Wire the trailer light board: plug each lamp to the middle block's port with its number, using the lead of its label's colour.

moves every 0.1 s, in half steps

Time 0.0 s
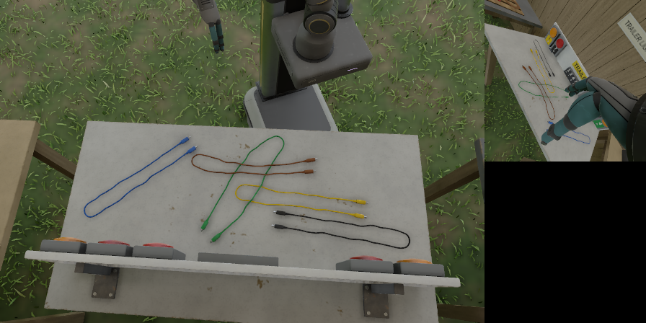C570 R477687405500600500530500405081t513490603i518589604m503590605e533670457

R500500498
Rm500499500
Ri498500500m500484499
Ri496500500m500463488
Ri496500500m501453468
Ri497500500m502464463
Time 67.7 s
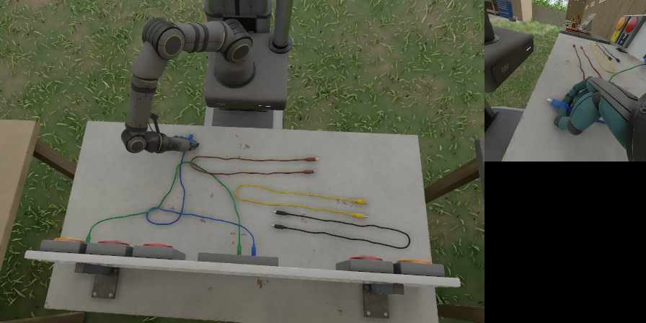C570 R447780370521585549592500460002t514527589i516547591m505536559e443691404

Rt502514493i503487492
Rt501510496i502491495m500500497
Rt501507497i501493497
Rm500500497
hold
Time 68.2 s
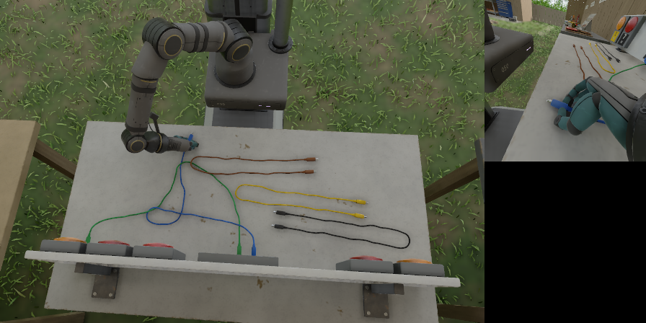C570 R447780370521585549592500460002t514527590i515547592m505536556e443691404

Rm500500498
R498494498
R498474489500504500500
R495450473500508500500i502492495m500501499
R490438437502524500500t501508496
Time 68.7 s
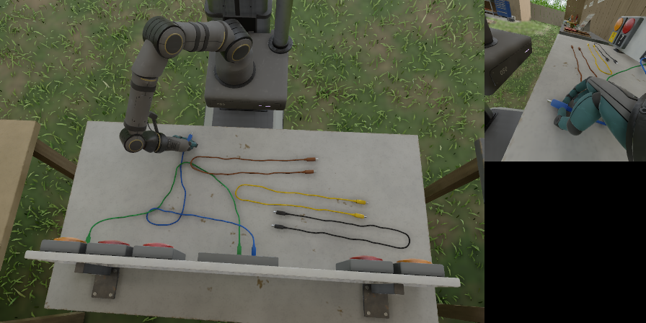C570 R447777368522585548591500458002t514527590i515547592m505537553e444689405

R485440403506538501500i502491495m500501499
R483454382508554502500
R483466380508562500500t502510495i501490494
R485478391508568500500t502512495i500489493
R485484401506572499500t502514493i501487492
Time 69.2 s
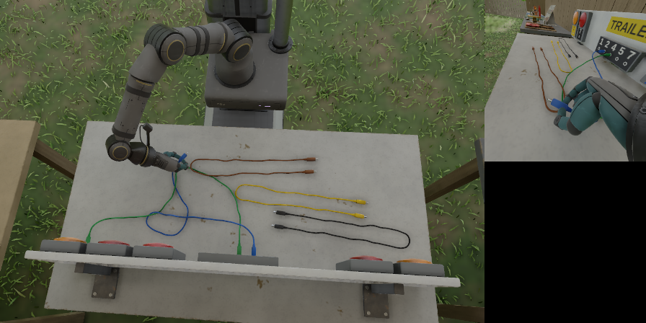C570 R444767345538583541570504428003t515527590i516547591m505538553e444692400

R485488411506572499500t502515492i503486491
R486490418504572499500t502516492i502485490
R489492424503572496500i502485490
R490494431502572498500
R490494437502572498500
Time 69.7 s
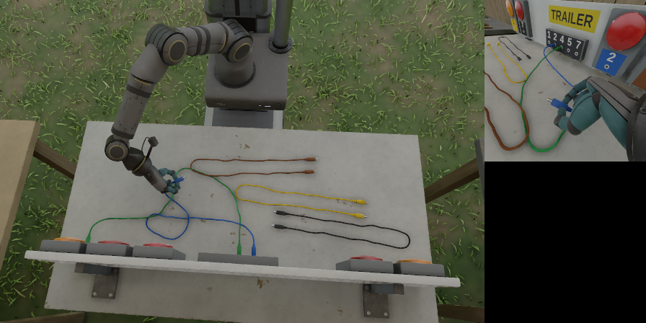C570 R442765328555581522529506404002t515527590i516547592m505538553e445691400

R492494441502572498500
R493496445500572498500
R494496450498572500500
R495496452498572502500
R497494454498572502500
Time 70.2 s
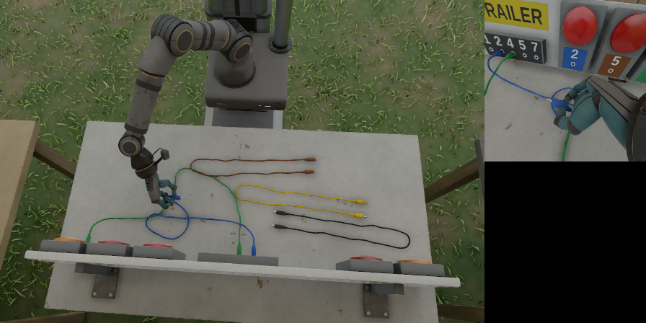C570 R440764314559580488471507405002t515527590i516547592m505538553e451684403

R499496455500572502500
R499496457499572504500
R498498459499572504500
R500496459499572506500
R500498459499572506500
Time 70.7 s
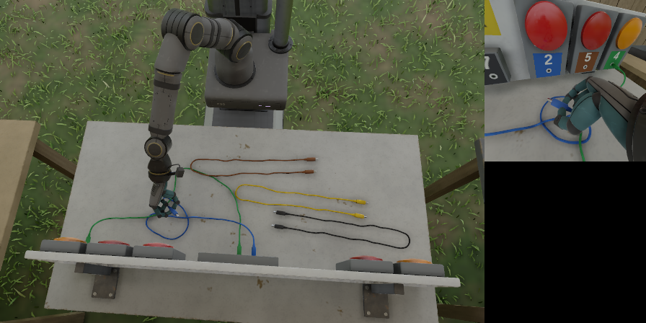C570 R440763304543581459426506433002t515527590i516547592m505538553e459680402

R501496457499572506500
R501498457501572506500
R502498458503570507500
R502500458503570507500
R503500456503568505500
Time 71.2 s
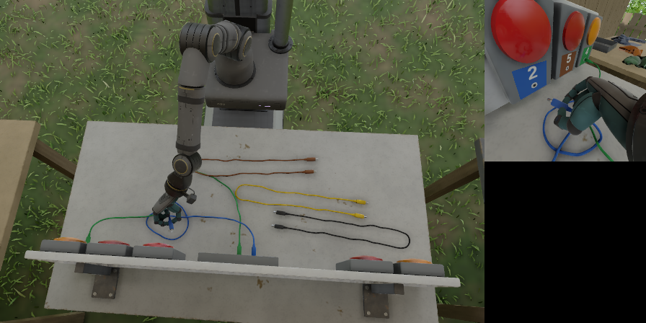C570 R439763294513582444402502480002t515527590i516547592m505538553e469683393

R501504455503554505500
R501506457504536503500
R500506471
R499502485
Rt503514493i503487491
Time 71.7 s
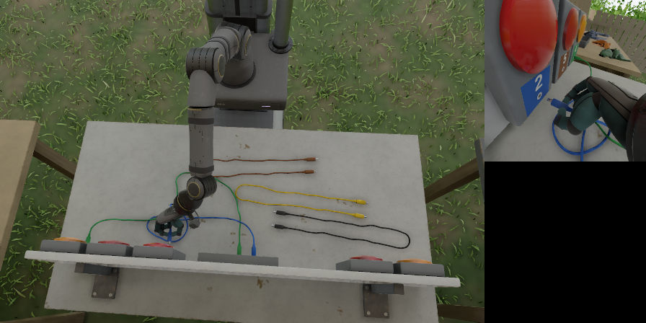C570 R439764287497583445400500506002t515527590i516547592m505538553e471691383

Rt502510495i501491494
Rt502507497i501493496
hold
hold
R498498500
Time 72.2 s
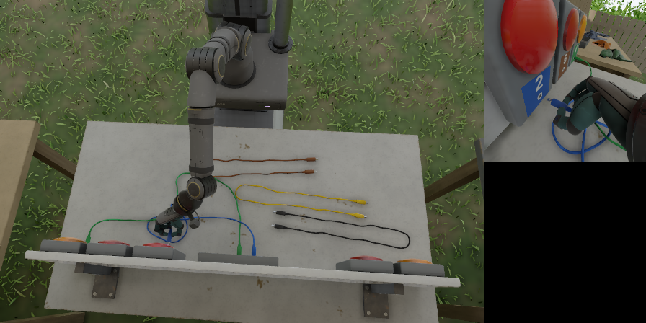C570 R438764287497583444400500506003t516527590i515547592m505538553e471691383

R498498502
hold
hold
Rt501508496i502492495
Rt501509496
Ri502491495
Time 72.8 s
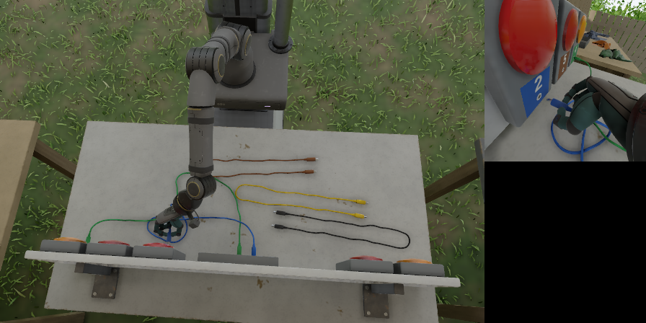C570 R438764287497583444400500506003t516527590i517547592m505538553e471691384

hold
Ri500491494
Rt501507497i499492495
hold
hold
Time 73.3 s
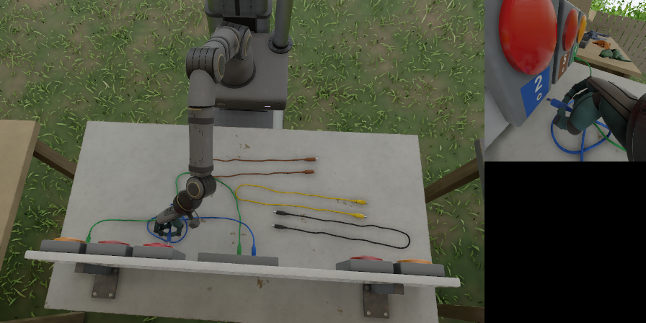C570 R438764287497583444400500506003t516527590i517547592m505538553e471691384

R494510491
R487518483
R488518479
R491510482
R499502485
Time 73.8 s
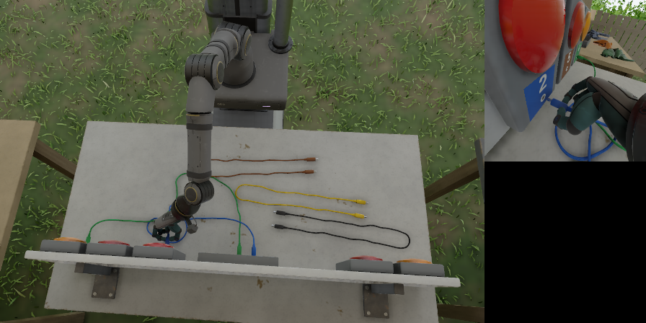C570 R437766284497583445400500506003t516527590i517547592m505538553e470695381

R501498486
R502496488
R504494491
R504494493
Rt501509497i500491495
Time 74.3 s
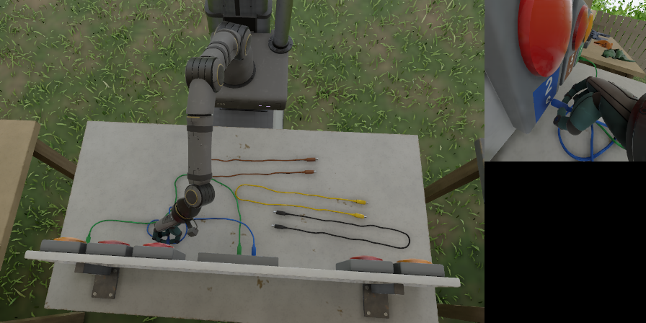C570 R437765282497583445400500506003t515527590i516547592m505538553e470696380

Rt502511495i501490493
Rt502512495i502489493
Rt503514494i503487492
Rt503518490i504484488
Rt503522486i504480483
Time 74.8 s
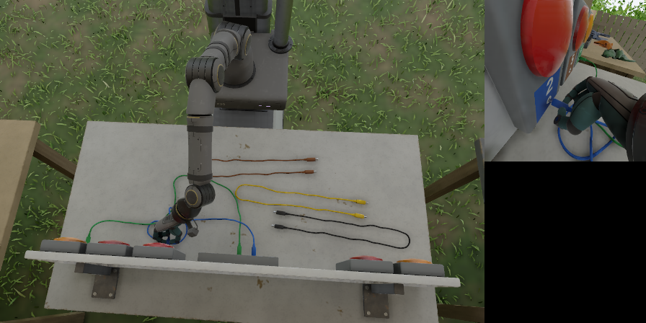C570 R437765281497583444400500506002t515528590i515547591m505538553e470697380

R501498496t504522486i505479483
R501498494t504523485
R502496490i505478482
R503498486
R503498484
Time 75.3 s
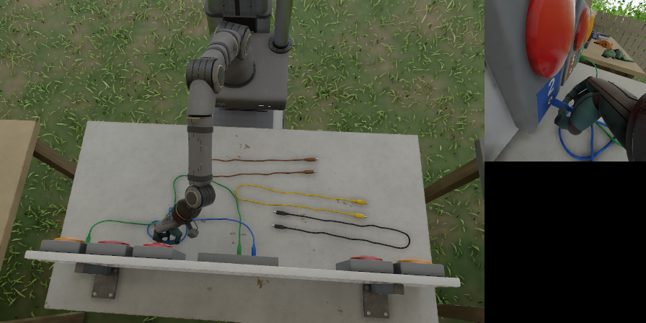C570 R437765281497583445400500506002t514528590i515547592m505538553e470697379

R506498483
R506498481
R506498481
R505500485
hold
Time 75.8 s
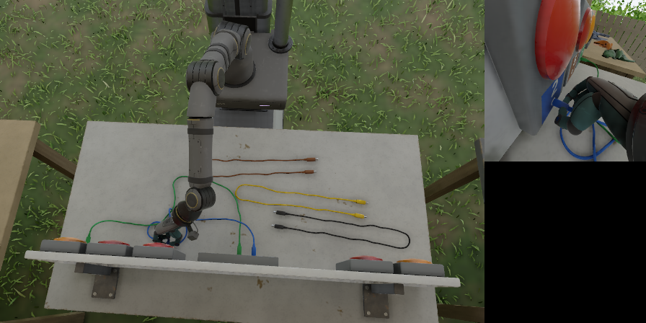C570 R438765280496583445400500507001t514529590i515548592m505538553e470699378

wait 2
R501500494
R500500500
R499500504
R499500506
R499500506
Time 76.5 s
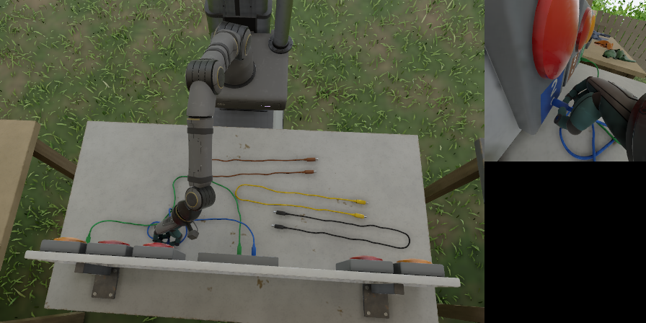C570 R438765280497583444400500506001t515528590i516547592m505538553e470698379

Rt502521486i505479484
hold
Rt502523484i505478482
hold
Rt502518489i504482487
Rt500507497i501493497
Rt500499500i499500500
Rt500499500i500501500
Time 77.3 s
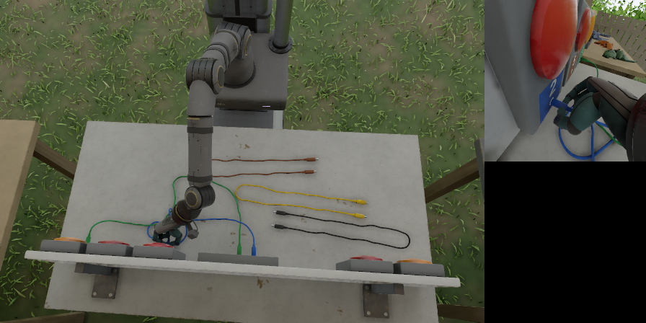C570 R438765280497583444400500506003t515527591i515548593m505538553e470697379

Rt500498499i500502499
R498500502t500498499i500502499
Rt499495499i499507499m500500502
Rt499490501i499510499m500499505
Rt499494501i499508500m500498506
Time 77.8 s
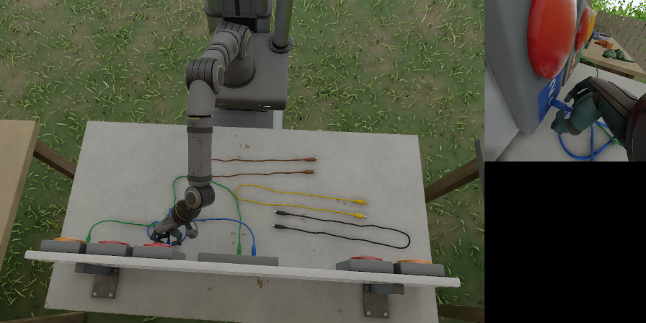C570 R437765281497583444400500506015t515519590i514557591m505537556e470697379

Rt499498500m500499506
Rt499502500m500500505
hold
R501496504
R511480518498496500500
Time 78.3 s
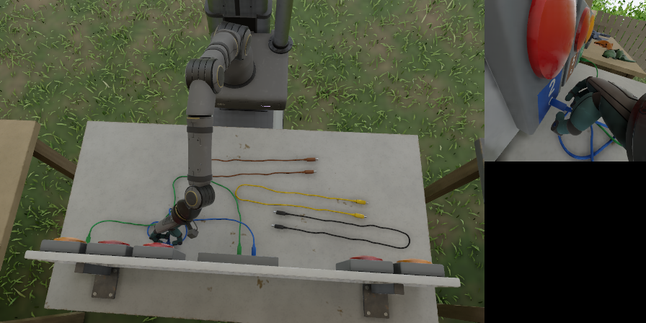C570 R437765281497583444400500506016t514520591i514559592m505536562e470697380

R521464535498488498500m500500501
R548452555499472494500
R572454570500458490500
R593462576500450490500
R603472578502446490500
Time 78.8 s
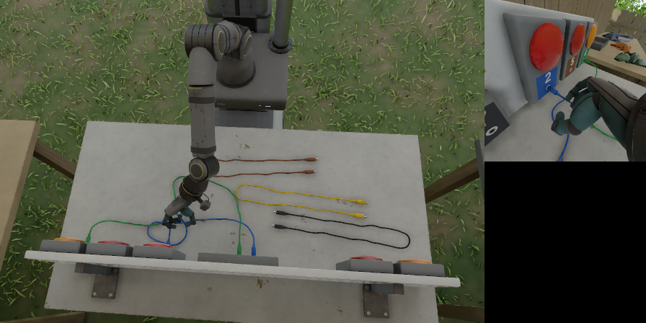C570 R451756293515582445402505481015t514520591i514559592m505536562e472681393

R609482575502444490500
R611490576504444491500
R614498574504444493500
R614502572504444493500
R616506571503444495500
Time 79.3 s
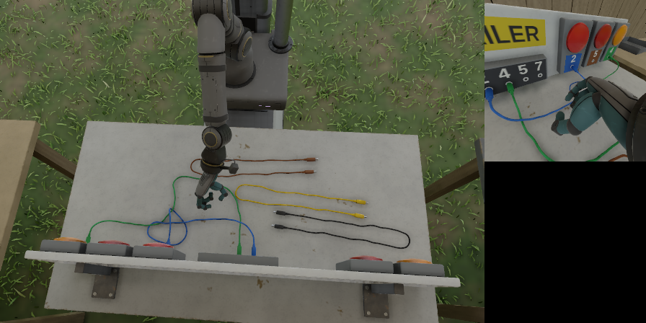C570 R476754310540582458418511444015t514520591i514559592m505536563e477671409

R617510569503442496500
R617516569502442500500
R615520566502444502500
R615524566500444502500
R615526566500444502500
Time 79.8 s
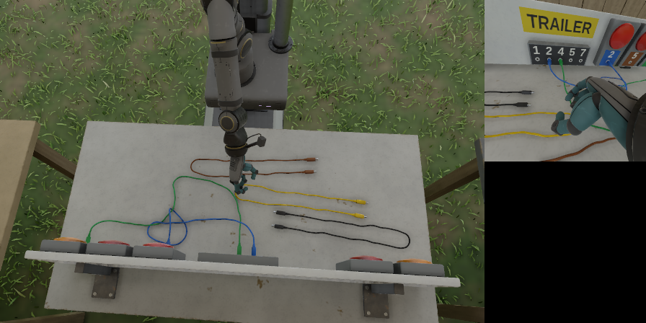C570 R501758325552582478448511415015t514520591i514559592m505536563e481667418

R615528568497442504500
R615532566495442505500
R611536565493442505500
R610538563491442504500
R606542562491442504500
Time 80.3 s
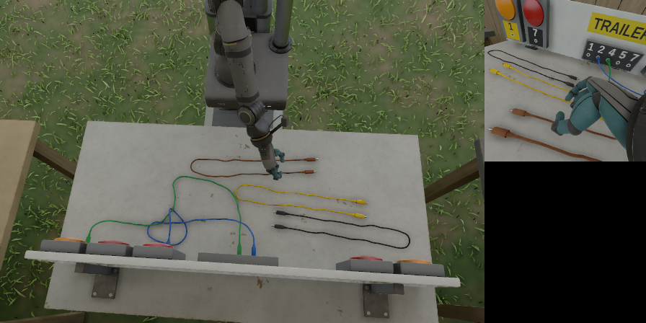C570 R524764339555584496483506402015t514520591i514559592m505536563e485667418

R600546559489444504500
R580548547491454502500
R557542532494468501500
R531528517
hold
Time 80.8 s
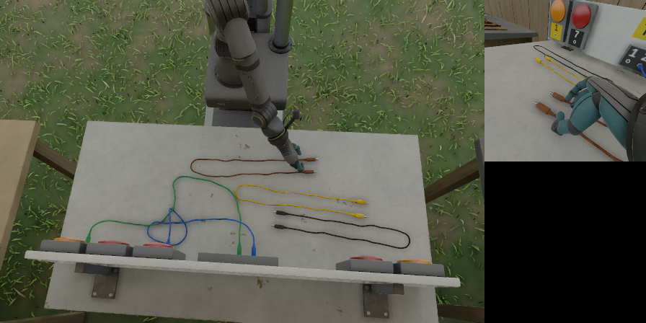C570 R540773349552585508514500401015t514520591i514559592m505536563e487670409

hold
hold
hold
R512504502500504500500
R523512507500510500500
R527520509502514500500e540504494
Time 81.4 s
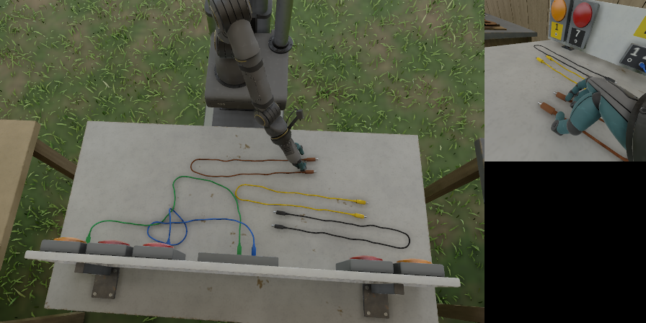C570 R543775350553585506511500401015t514520591i514559592m505536563e488671408

R521520508500514500500e555504503
R515522507502514500500e571504512
R515522507502514500500e585508525
R516516503500512500500e587510532
R512512500496508501500e570512526
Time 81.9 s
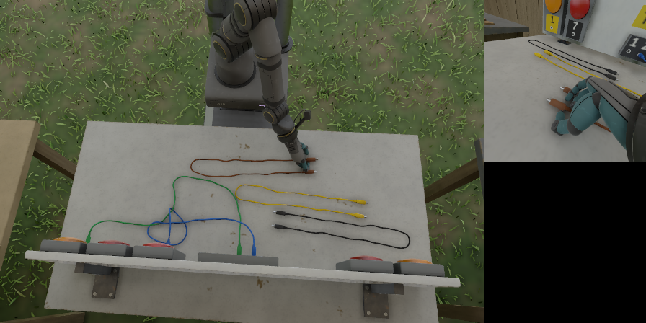C570 R547779351553585502501501400015t514520591i514559592m505536563e503672411

R506510499e548510516
Re525508505
hold
hold
hold
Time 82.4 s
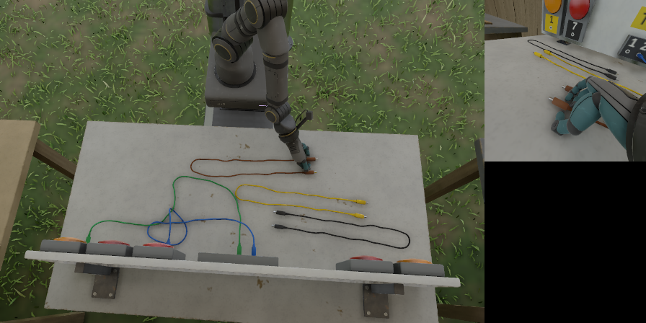C570 R547780351553585500500500400015t514520591i514559592m505536562e509673413

hold
hold
Rt500501500i500499500
Rt501505500i501495500
hold
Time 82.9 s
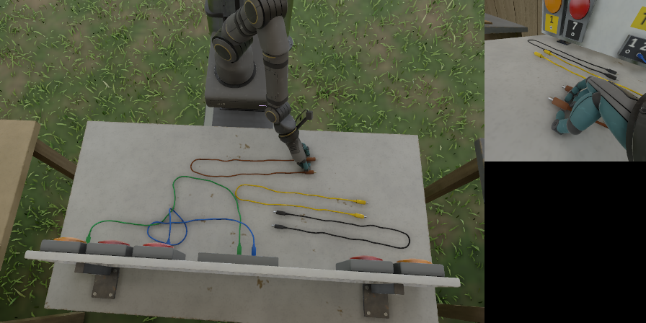C570 R547780351553585500500500400012t514522591i514557592m505536562e509673413

Ri500495500
Rt500502500i500495500
Ri501495500
Rt500502500i501495500
Rt500502500i501495500
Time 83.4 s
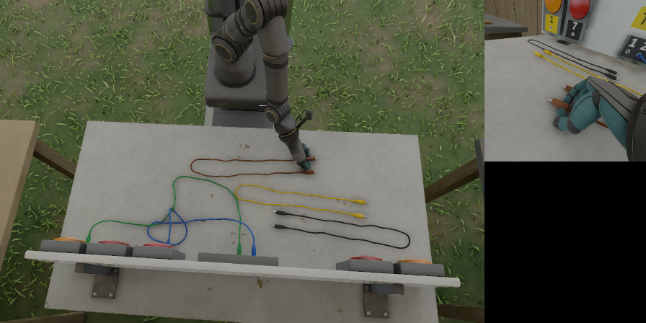C570 R547780351553585500500500400004t515526591i515550592m505536562e509673413

Rt500503500i500497500
Rt500502498i500496498
Rt501509495i502491494m500500498
Rt502514492i503486490m500500497
Rt502514492
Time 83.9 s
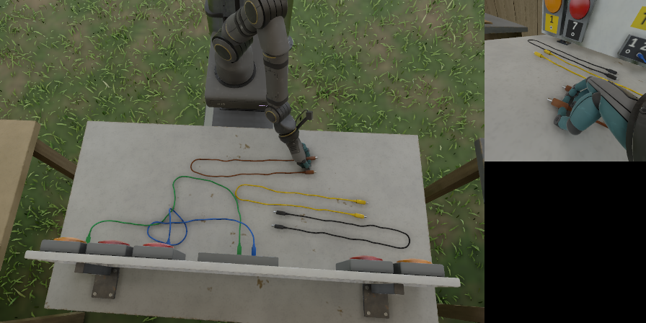C570 R547781351553585500500500400002t515528589i516547591m505536560e509673413

Rt501511495i501489494m500500497
Rt501506498i501493498m500500497
hold
Ri500493496m500500497
Rt501507497
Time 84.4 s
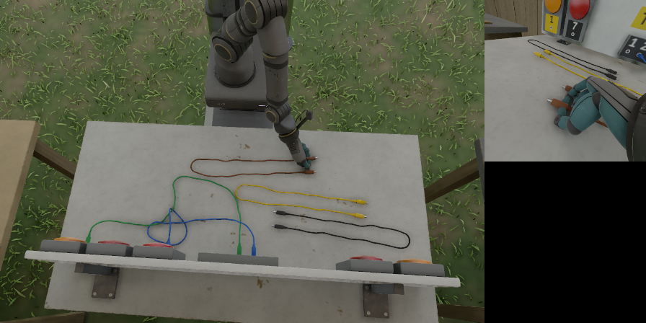C570 R547781351553585500500500400002t515527590i515547592m505536556e509673413

R500498500
Rm500500498
R498498500
R487484493502504498500
R472466486505510497500m500501499
R441450470507524493500
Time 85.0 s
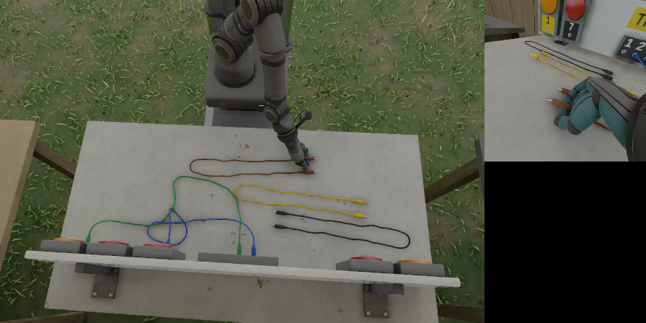C570 R545777350553585499497501400002t515527590i515547591m505537553e507672414

R407448455510538492500
R383456444512546490500
R369466441512550490500
R363472440510550490500
R361476441508548489500
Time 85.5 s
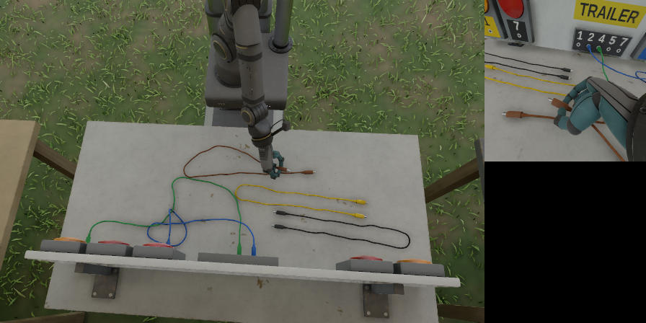C570 R520769338557581487464511407002t515527590i515547591m505537553e495668417

R359480441508548491500
R359484441506546493500
R359486443503546495500
R359488443501546494500
R358488445501546496500
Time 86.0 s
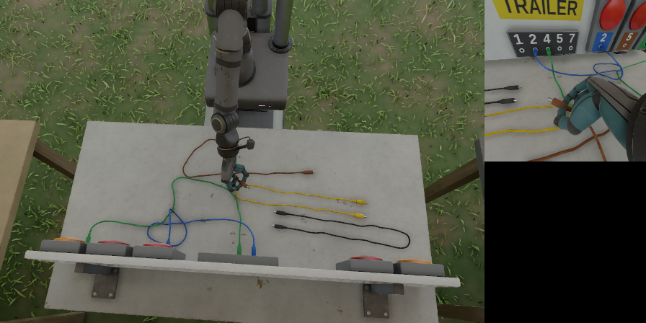C570 R489765325555578470436516425002t515527590i515547591m505537553e489669413

R358488445500546498500
R358488447498546502500t501508496i502492495
R360490447497546504500t501510496i502490494
R360490447499546506500t501512495i503489493
R360490447498546508500t501513494i502487492
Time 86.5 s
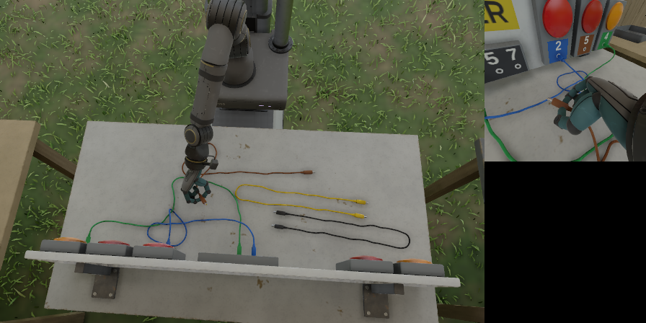C570 R462764314542578454416515448002t515528590i516547591m505537553e485672405

R360490447498544510500t502515493i503486491
R360492447500544510500t502515492i504485490
R360492445500544512500i503485490e446538452
R360494445502546513500e452548447
R365496440503546515500e464562436
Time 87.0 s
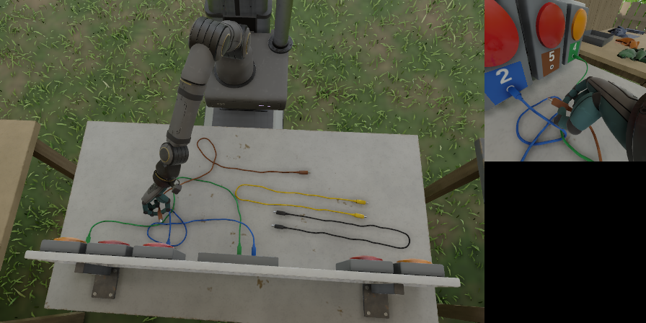C570 R431762302519581444403508479002t515528590i516547591m505537553e475679394

R370500435503548515500
R393504433503540513500
R425506438502528509500
R462506456501516506500
R484504476
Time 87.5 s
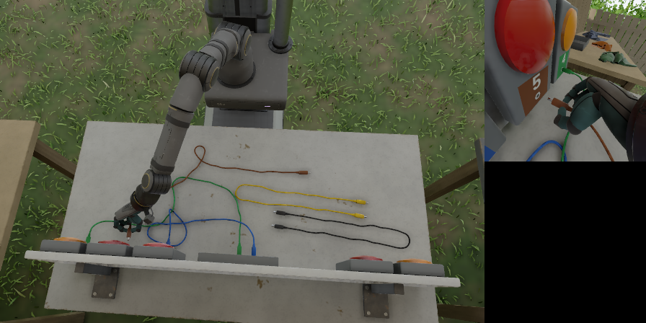C570 R409763290498583444400501505002t515528590i516547591m505537553e467695382

R498500491500502502500
Rt501511495i502489494m500501499
Rt501506497i501493496
Rt500506497
hold
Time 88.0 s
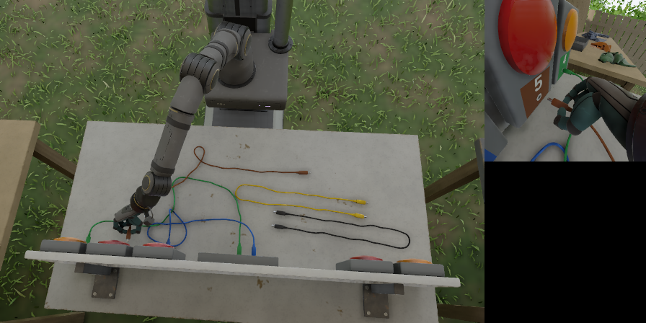C570 R408764289496583444400500506003t515527590i516547591m505538552e467696381

R497508493i501493496
R495518483
R495520476
R496514479
R497504483
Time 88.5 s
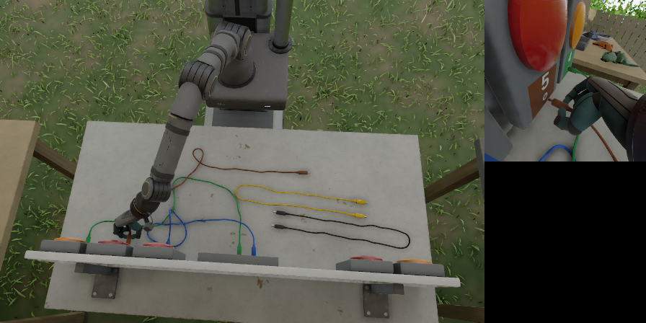C570 R408766285496583444400500506003t515527590i515547591m505538552e465701379

R498500487
R502496488
R504492489
hold
Rt501509497i502492496
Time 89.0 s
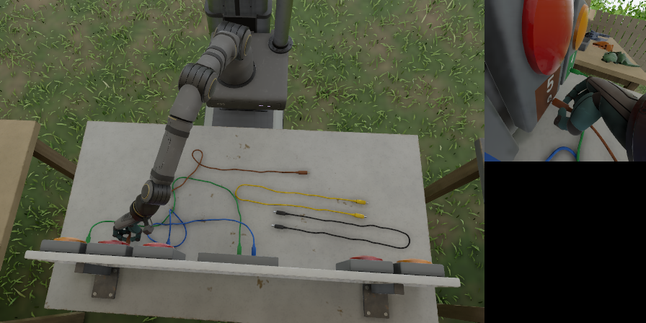C570 R408766283496583444400500507003t514527590i515547591m505538552e465703378

Rt502510496i502490495
Rt502512495i502489493
Rt502513494i502487492
Rt502515492i502485489
R503496495t503521487i504480484m500500501
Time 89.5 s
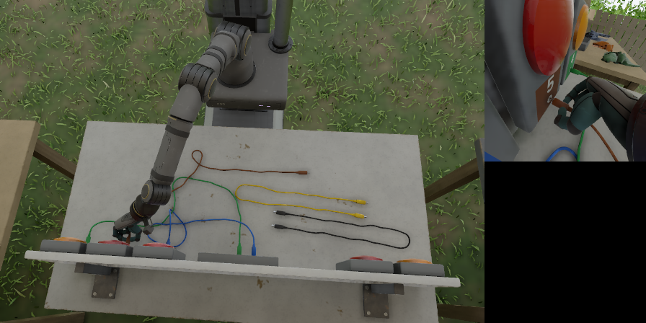C570 R408766283496583444400500507002t515528590i515547591m505538552e465703378

R501496494t503522486
R502494492i505479483
R502494490t504522486
R505494487
R506496483
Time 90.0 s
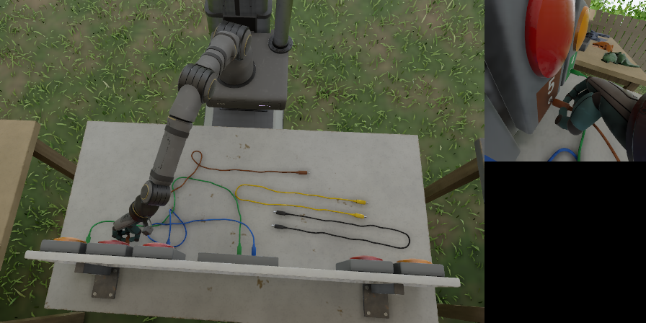C570 R407765283496583445400500507002t513529590i515547591m505538553e464703378

R508496479
R508496479
R511496478
hold
R510496480
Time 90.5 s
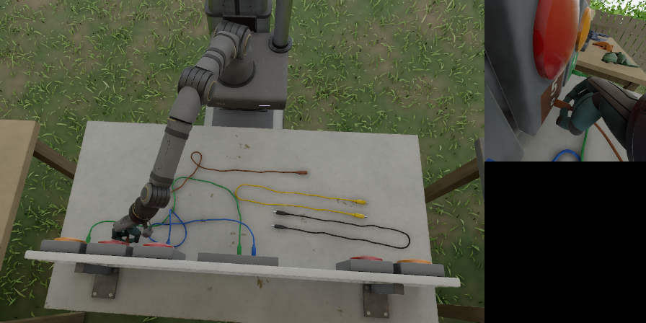C570 R408765281496583444400500507001t512529589i515548591m505538553e464705377

R510498482
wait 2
Rt506523485i506477482
R511496486t506523484i506476481
hold
R513496484i506476480
R514496482
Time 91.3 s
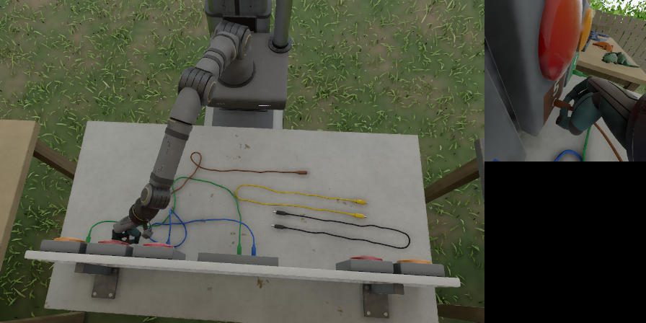C570 R408765281496583445400500508001t512530589i515548592m505538553e464706377

R514496480
hold
R512496480
R512496480
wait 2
R508498489
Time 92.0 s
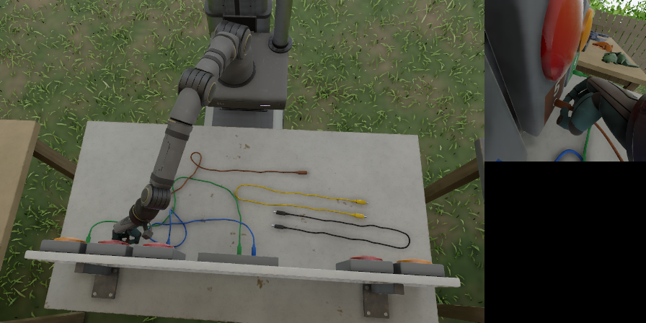C570 R408765281496583445400500508001t512530589i515548592m505538553e464707377

R502498500
R499500506
R498500508
R499500506
hold
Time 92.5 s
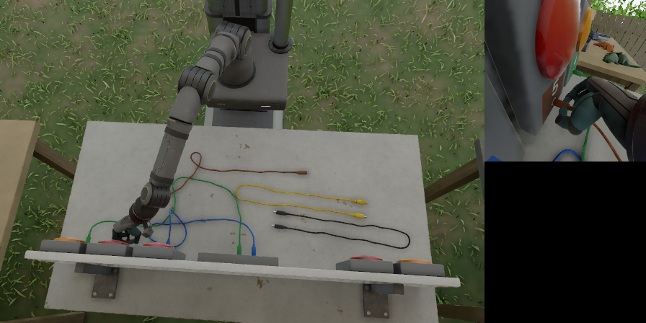C570 R408765281496583444400500506001t514529589i515548592m505538553e464704378

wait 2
Rt502513493i503486492
Rt499500500i500499500
Rt500499500i500501500
Rt500499499
Rt500499499i500501499
Rt500498499i500502499
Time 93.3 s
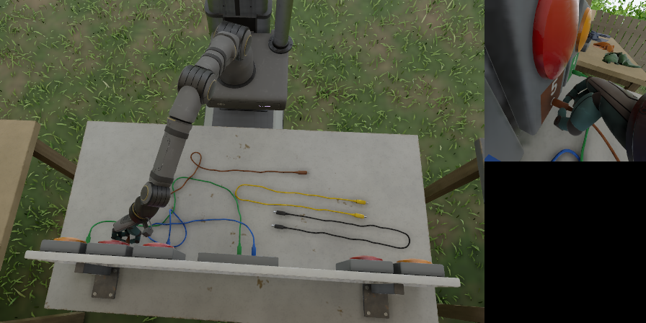C570 R408765282496583444400500506005t514526590i515550592m505538553e464704378

Rt500492500i499509499m500499503
Rt500490501i499510500m500498506
Rt500494501i499507500m500499506
Rt500499501m500500505
Rt500502500m500500504
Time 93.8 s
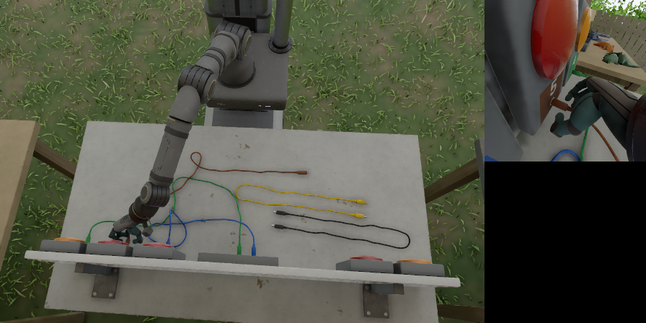C570 R407765282496583444400500506018t514518590i514559592m505537559e464704378

R500498502
R507488507500496500500
R520472520498490500500
R548460534496478499500m500500501
R583458545493464496500
